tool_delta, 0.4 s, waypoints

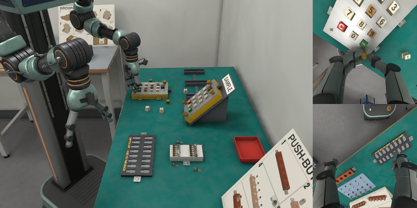R -219 477 628, 0 100 0, 61 0 80, 126, tips 0 -75 146, 12 74 147, -12 74 147. L -132 624 1132, 0 100 0, 55 0 -84, 6, tips 0 12 145, 12 -12 146, -12 -12 146. Base. Camera 679, -2 54 84, 100 4 0

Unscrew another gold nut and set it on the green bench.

R500500500 L500500501500500505501t500501500i500498500m500499500 B500500500
